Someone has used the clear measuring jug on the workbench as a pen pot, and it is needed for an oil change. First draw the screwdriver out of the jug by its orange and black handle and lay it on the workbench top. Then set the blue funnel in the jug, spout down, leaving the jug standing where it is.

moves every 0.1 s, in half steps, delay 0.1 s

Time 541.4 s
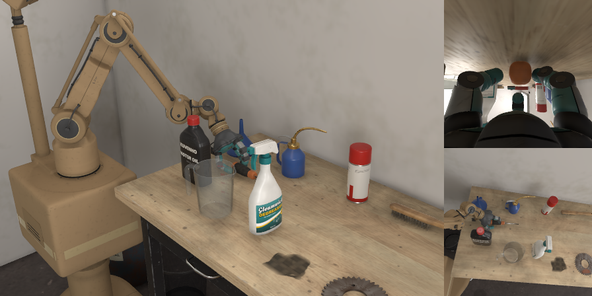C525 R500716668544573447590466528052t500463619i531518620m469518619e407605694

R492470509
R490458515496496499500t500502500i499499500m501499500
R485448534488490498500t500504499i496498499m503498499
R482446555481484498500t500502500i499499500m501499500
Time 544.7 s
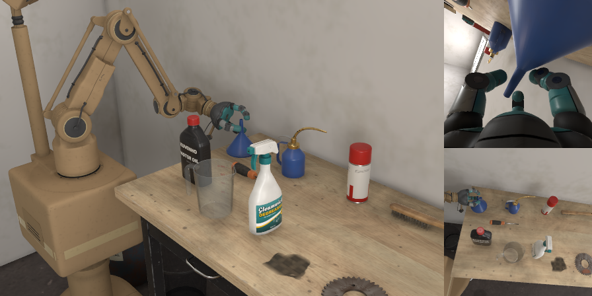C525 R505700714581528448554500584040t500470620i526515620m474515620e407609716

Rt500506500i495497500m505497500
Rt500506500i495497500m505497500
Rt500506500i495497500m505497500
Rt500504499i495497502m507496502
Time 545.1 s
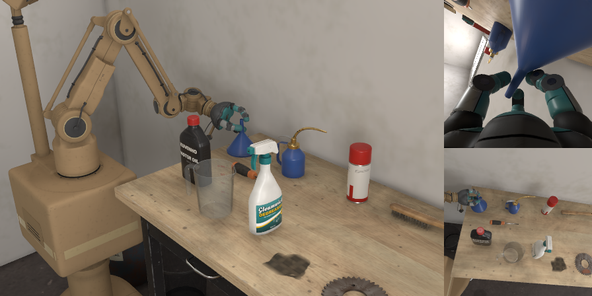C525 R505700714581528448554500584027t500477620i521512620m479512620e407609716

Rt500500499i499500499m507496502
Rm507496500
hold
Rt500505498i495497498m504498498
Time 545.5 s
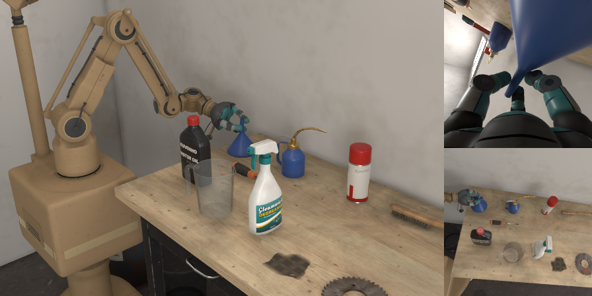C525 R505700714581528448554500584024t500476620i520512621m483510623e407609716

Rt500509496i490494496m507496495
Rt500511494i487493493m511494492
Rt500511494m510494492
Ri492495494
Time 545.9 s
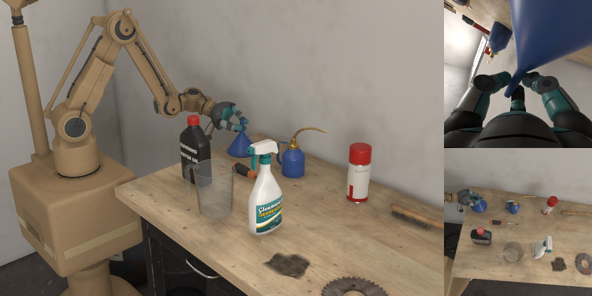C525 R505700714581528448554500584017t500477620i516509619m487508622e407609716

Ri493495495m507495494
Ri493495495m507495494
Ri494495495m507494495
Ri494495495m507494495
Ri494494495m506494495
R500494500i494494496m506493495
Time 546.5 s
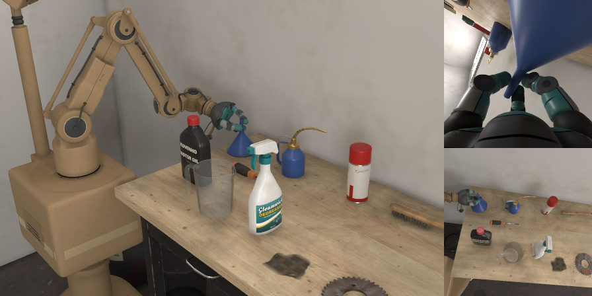C525 R505700714581528448554500584016t500477620i515509619m487508621e407609716

R500488497i494494496m506493495
R499480494504504495500i494494495m505493495
R502476491511508493500i494493495m505493496
R504472488517516488500i494493494m503494496
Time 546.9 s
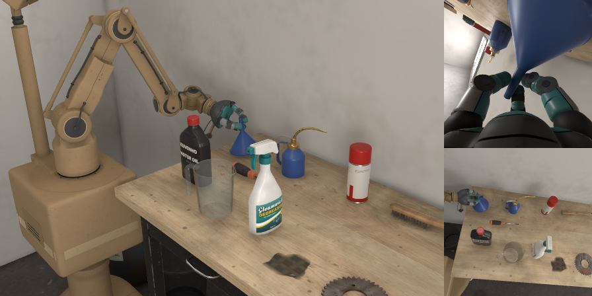C525 R505698713580528447555498583016t500477620i515509619m488507620e405607715

R504472483524522486500i494493495m503494497
R504476480532528479500i494493495m502494497
R503482477537534476500i495493495m502494497
R505488478540538473500i494492494m502493497
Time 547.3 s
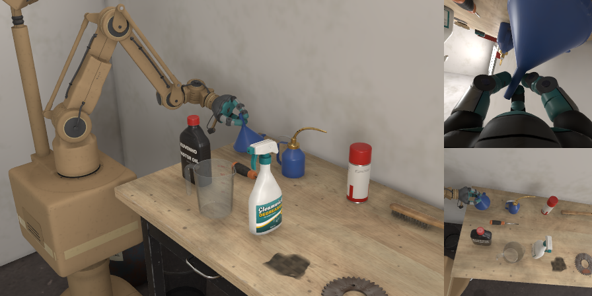C525 R505693710575530441566478572016t500477620i515509619m488507620e402605713

R504492480541540471500t500511493i495492494m502493497
R501496486542540470500i495492494m502493497
R499500489541540469500i495492495m501493498
R497504495541540469500t500511494i495492495m501493498
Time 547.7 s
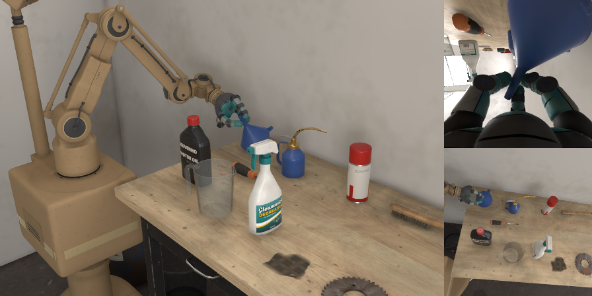C525 R506691706563535431574446540015t500477620i515509619m488507620e402605712

R495506496541540469500i495492495m501493497
R494508498541540469500i495491495m502493497
R493510499539538467500i495491495m501494498
R493514499539538467500i495491495m501494498
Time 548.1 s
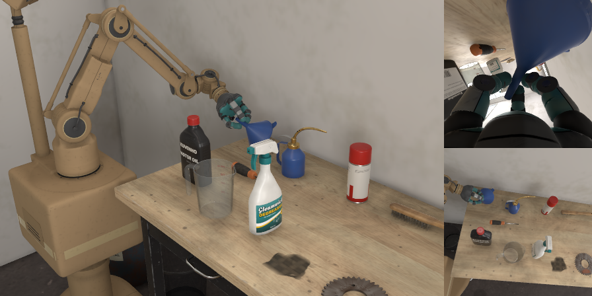C525 R505692705551544426565424499016t500477620i515509619m488507620e404606713

R493516499539538465500i495491494m501494497
R496518499539538465500i495491494m502494497
R496518502539538465500i495491495m501494498
R497520503539540465500i495491495m501494498
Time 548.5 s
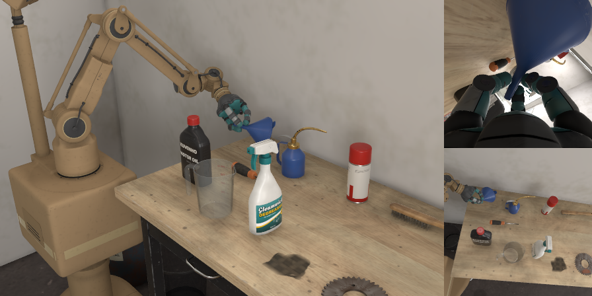C525 R504696705542553427538416461016t500477620i515509619m487507620e405606712

R502522504537540463500i495491495m502494498
R505526507537538463500t500512493i495491494m502494497
R504526508537538463500i495491494m502494497
R501526511537538463500i495491494m501494497
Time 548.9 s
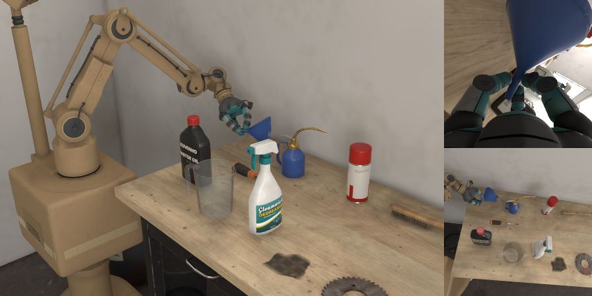C525 R504701706537562431501426433016t500478620i515509619m487507621e406607712

R503528513537538463500i495491495m501494498
R504530511537538463500i495491494m501494498
R504528508538536466500i495491494m501494498
R502528507534534471500i495491494m502494498
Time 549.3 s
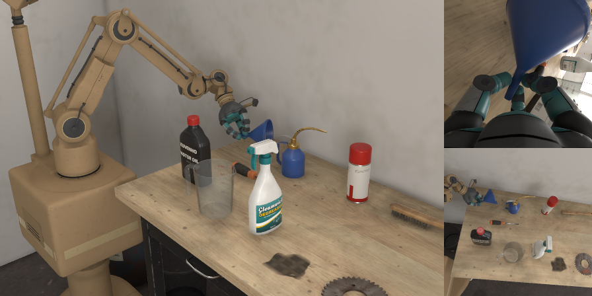C525 R505706708536569438467447422016t500478620i515509619m487507620e408608712

R500528503529530474500i495491495m502494498
R502530501522522479500i495491495m502494498
R500528500517516485500i495491494m502494497
R499522502511510493500i495491494m502494497
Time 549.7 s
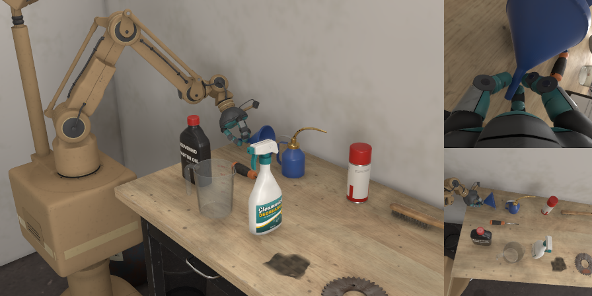C525 R505713709538575446440475424016t500478620i515509619m487507621e409609711

R499518502505504497500i495491494m502494497
R500514500i495491495m502494497
R501510498i495491495m502494497
Ri495491495m503493497
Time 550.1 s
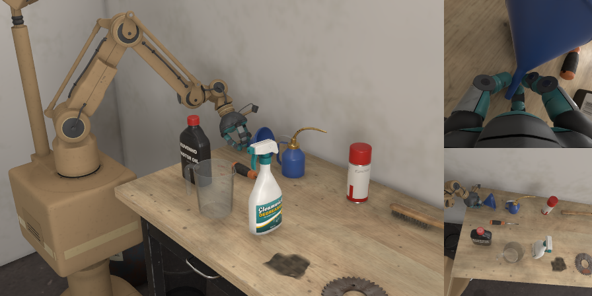C525 R505718710539576448434484426016t500478620i515509618m487508621e411610712

Ri495491495m503493497
Ri495491495m503493497
Ri495491496m503493497
Rt500509495i496495497m503496498
Rt500503499i499498499m501498499
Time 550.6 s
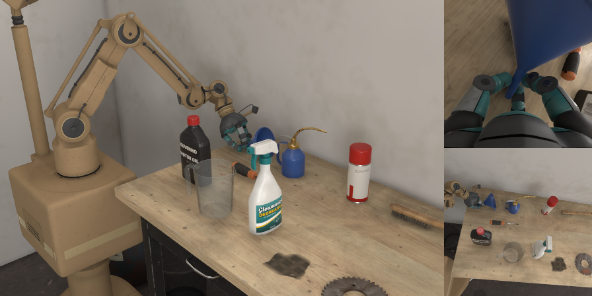C525 R505718710539576448434484426016t500478620i515509619m486508621e412611712

R500498500500500503500t500499500i500500499m500500499
R499496502i501500500m498501497
R499496502502502501500t500500499i501501499
R500496500502502501500t500500499m497501498
